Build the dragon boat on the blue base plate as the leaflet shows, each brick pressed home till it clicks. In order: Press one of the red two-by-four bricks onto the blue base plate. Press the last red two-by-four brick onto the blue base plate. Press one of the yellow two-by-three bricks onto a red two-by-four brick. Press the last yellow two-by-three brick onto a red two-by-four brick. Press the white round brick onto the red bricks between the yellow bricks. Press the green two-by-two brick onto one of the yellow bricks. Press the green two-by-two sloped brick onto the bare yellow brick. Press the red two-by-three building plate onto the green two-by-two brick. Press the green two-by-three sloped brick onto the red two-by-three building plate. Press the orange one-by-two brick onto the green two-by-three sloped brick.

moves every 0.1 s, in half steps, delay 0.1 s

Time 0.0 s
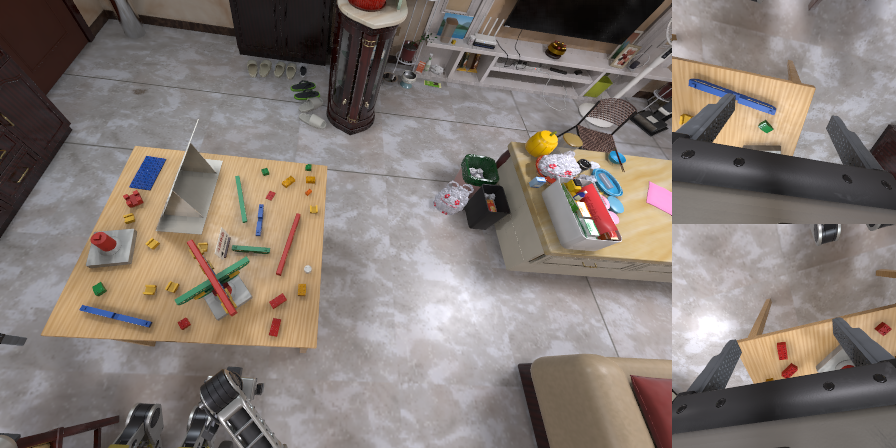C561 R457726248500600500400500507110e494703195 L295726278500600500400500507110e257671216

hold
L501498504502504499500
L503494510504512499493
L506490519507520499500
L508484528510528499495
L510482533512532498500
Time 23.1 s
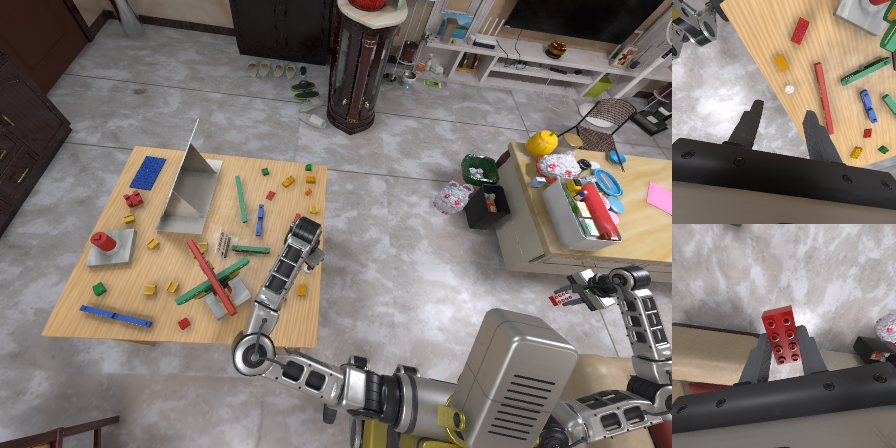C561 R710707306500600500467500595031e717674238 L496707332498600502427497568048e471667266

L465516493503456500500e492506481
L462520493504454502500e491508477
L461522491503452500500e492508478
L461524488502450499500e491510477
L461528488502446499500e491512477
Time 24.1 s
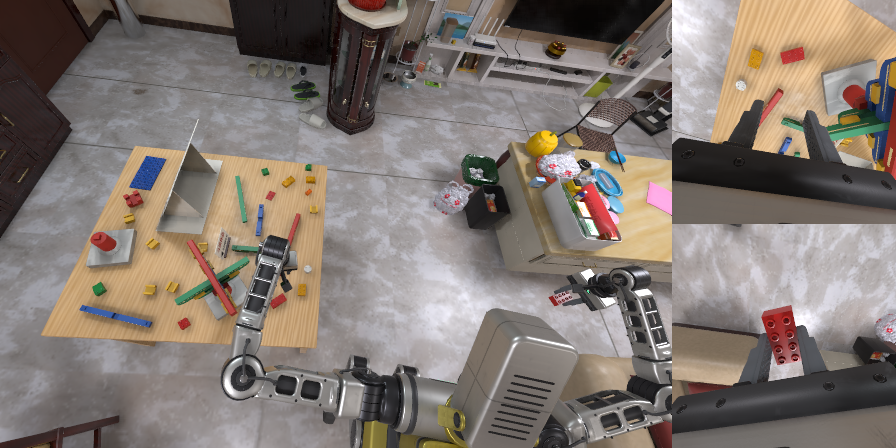C561 R710707306500600500467500595031e717674238 L477722327497600504402498480048e466674255

L476548487500440497500e493524485
L480552488499442496500e492528488
L484552490499444496500e492530488
L489552491499444496500e494528490
L495554491499444496500e495526491
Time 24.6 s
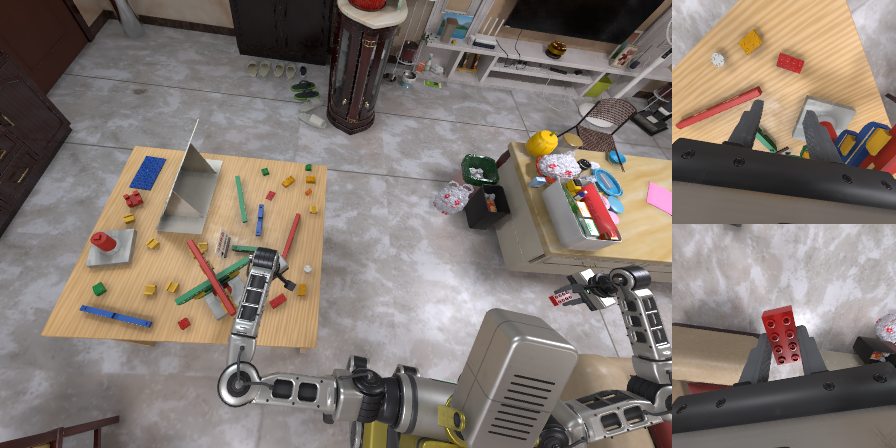C561 R710707306500600500467500595031e717674238 L471735324500600503426502433048e464680251

L499554493499444496500e496526495
L500552494497446497500e497526503
L505550496496450495500e497524503
L507548499497452497500e497524503
L510548499497452497500e498522504
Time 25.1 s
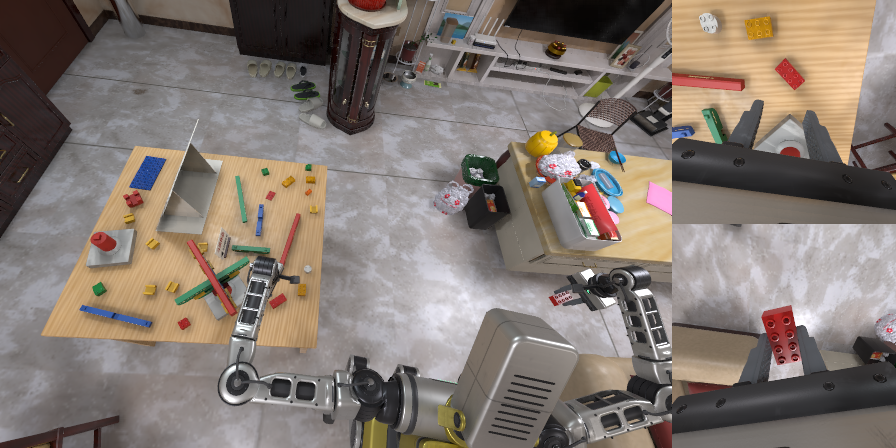C561 R710707306500600500467500595031e717674238 L471749323503600502467502406048e463687250

L513546500497454497500e500520506
Re500504500 L513542500497458500500e501518507
Re502500499 L514538501497460500500e501518507
L514534504498460501500e499512511
Re500498500 L513534502498462501500e501512510
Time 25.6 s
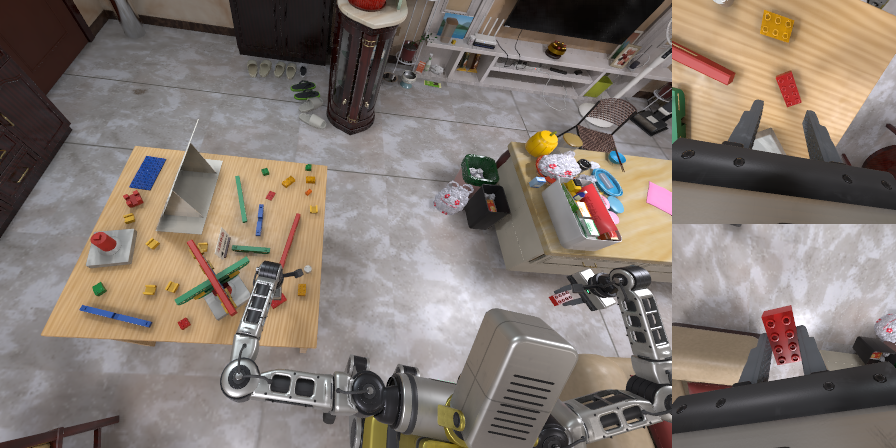C561 R710707306500600500467500595031e717675238 L475760323504600500507500400048e463693252

L511532501498466501500e502510509
Re500498500 L511526504500468500500e501510507
L511524501498470501500e504508507
L510520502498474501500e504506507
L508520501498476501500e502504509
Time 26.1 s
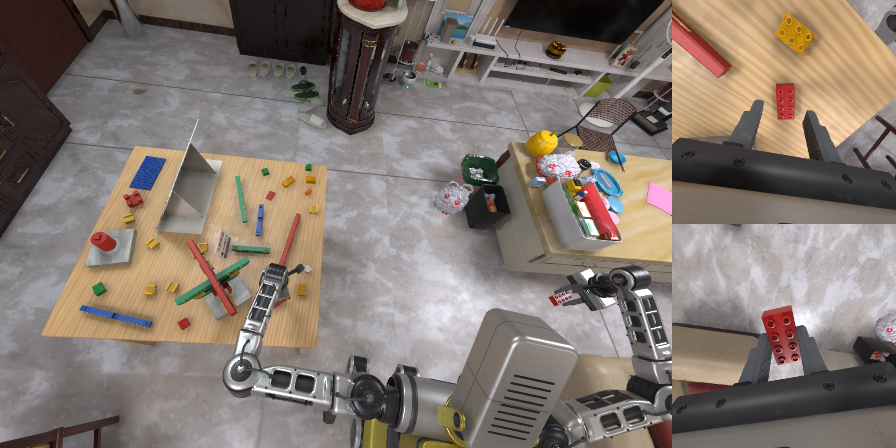C561 R710707306500600500467500595031e717674238 L478768323502600500537499407048e464695254

L508516503501478502500e502504509
L507514502501480502500e502504506
Re502502499 L504512502498484501500e501504504
L504510502498486501500
L503506503501488502500
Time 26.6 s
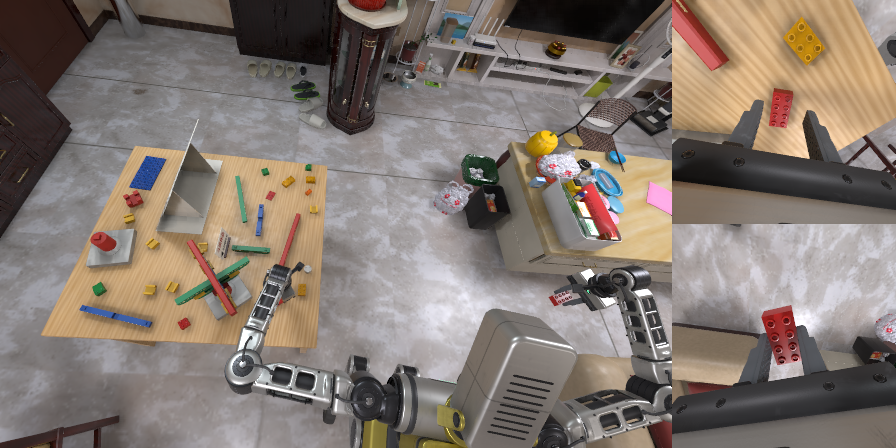C561 R710707306500600500467500595031e717675238 L479772324501600500553499415048e464696256

L502506499501492502500
L502504499500494500500
hold
hold
hold
L487516490
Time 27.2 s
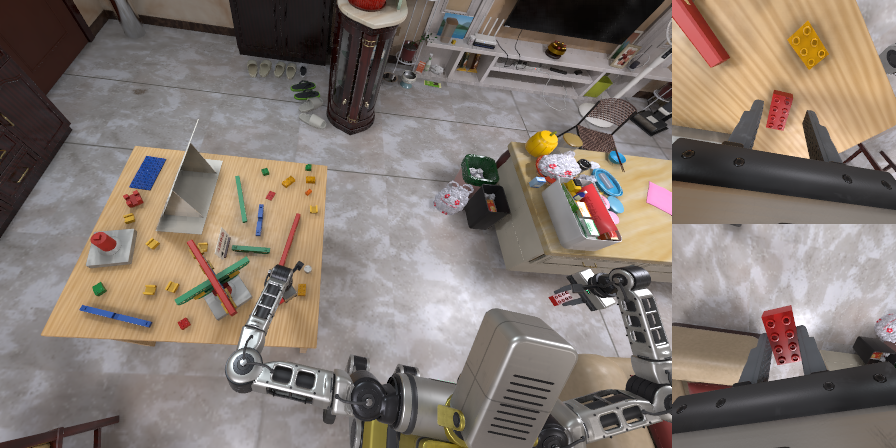C561 R710707306500600500467500595031e717675238 L480773324500600500558500419048e464696257

L473532484
L466548479500502500500
L470556481501502502500
L481556487
L495546497
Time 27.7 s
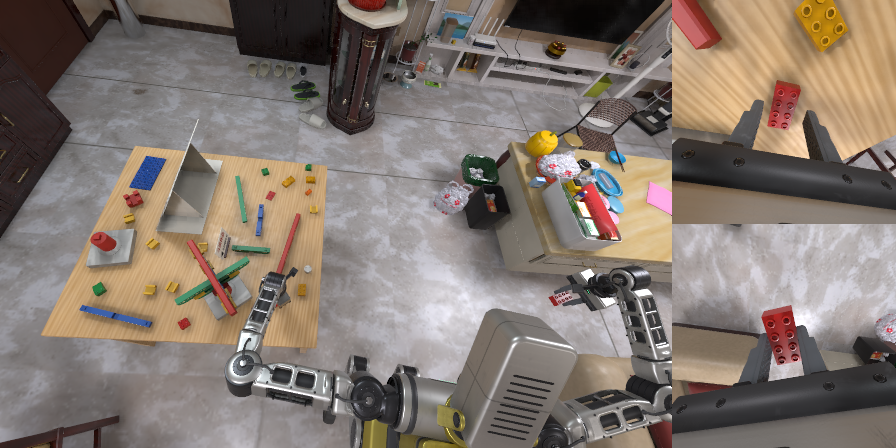C561 R710707306500600500467500595031e717675238 L474782320500600500557500418048e464697255

L500526500
L500508500
hold
L500500500500500500460
L501500502500500500460
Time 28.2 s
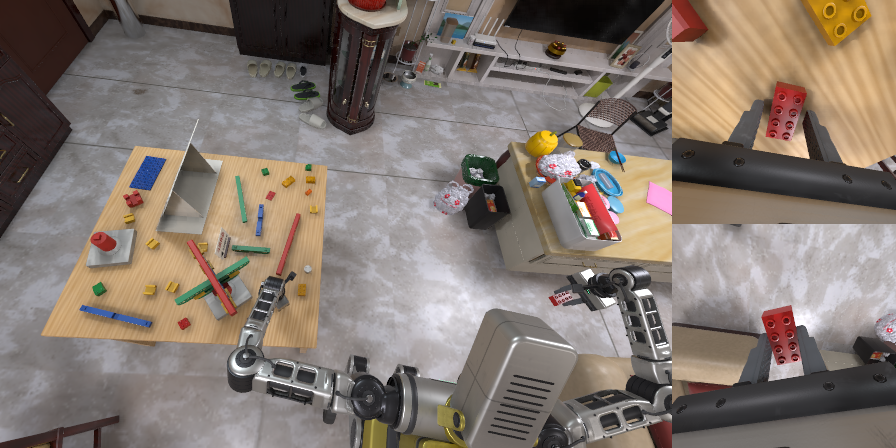C561 R710707306500600500467500595031e717675238 L473788319500600500557500418048e464697258

L500500500500500500460
L500500500500500500490
R500500500500502500500 L500496500500500500490
R496502498500508500500 L500480500500500500490
R490502498500516500500 L501458502
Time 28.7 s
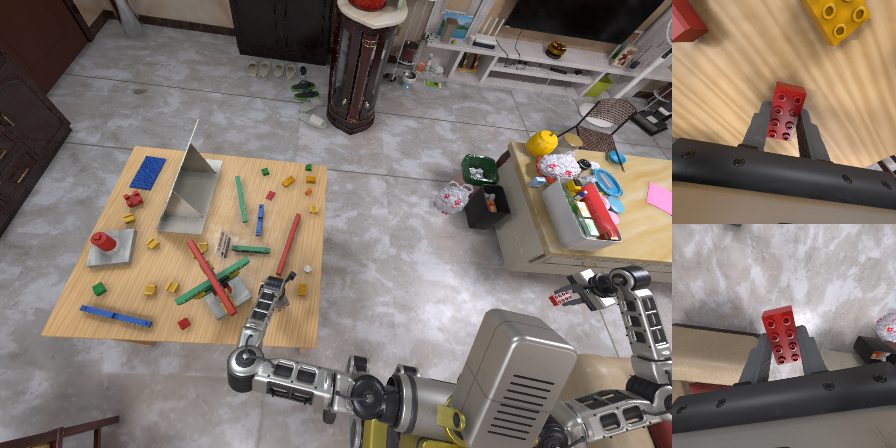C561 R710707306500600500469500595031e717675238 L473788320500600500557500418030e464697258

R483504496500524500500 L505430503500506500500
R480506496500532500500 L514412507500512500500
R479506494500536500500 L538418517500516500500
R478506495500538500500 L564432529497520500500
R476506497500538500500 L582444538497524500500
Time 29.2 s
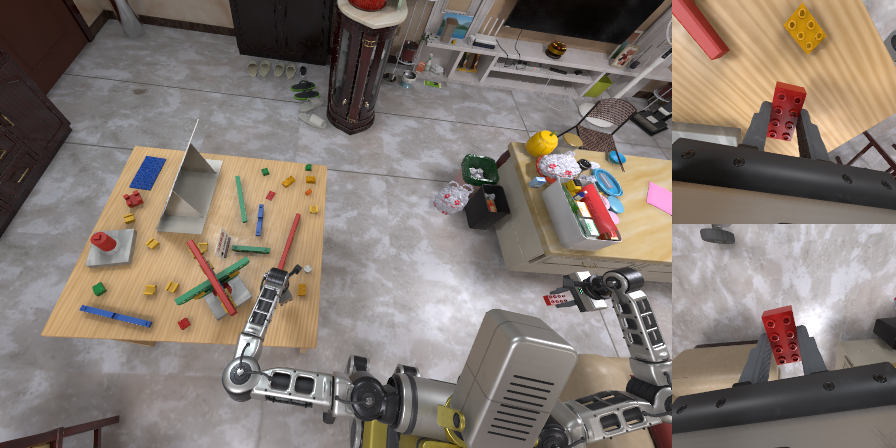C561 R705709305500600500498500600031e717675237 L481767323500600500548500412030e464696255

R478506495500538500500 L586450540500524500500
R478506493500538500500 L588452538500522500500
R476506494498538501500 L588452538500520500500
R478506495498538501500 L588454541500520500500
R478506495500538500500 L588454541499520498500
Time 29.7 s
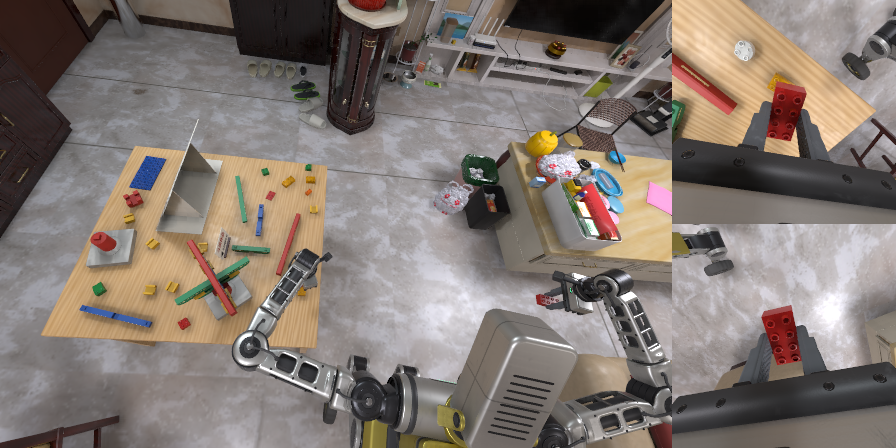C561 R699710304500600500530500595031e717676237 L502755332499600500531500405030e467693268

R476506494500538500500e499494496 L586454540499522498500
R476506494500538500500e499492496 L586452540502522499500e540470568
R478506495500538500500 L586452540502520499500e546466566
R479506494500538500500 L588452538500520500500
R478508495500538500500 L588454538500520500500
